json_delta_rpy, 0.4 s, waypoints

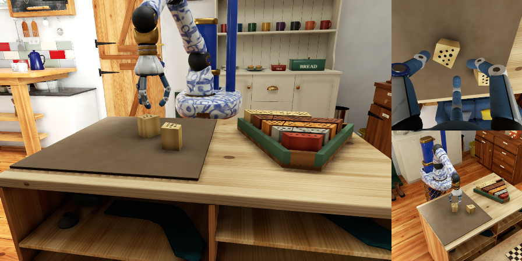R 551 -87 125, 2 2 -100, 62 78 2, 63, tips 0 -64 146, 26 15 146, -21 13 147. Base. Camera 1320 185 285, -94 -16 -30, -16 99 -2

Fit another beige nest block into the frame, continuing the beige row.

{"arm": {"position": {"x": -1.1, "y": 2.0, "z": -26.7}, "rotation": {"roll": -4.6, "pitch": 3.6, "yaw": 6.8}, "thumb": {"thumb_x": 0.0, "thumb_y": 0.2, "thumb_z": 0.0}, "index": {"index_x": 0.0, "index_y": 0.0, "index_z": -0.1}, "middle": {"middle_x": 0.5, "middle_y": 0.7, "middle_z": -0.2}}, "base": {"forward": 0.0, "left": 0.2, "turn_left": 0.0}}
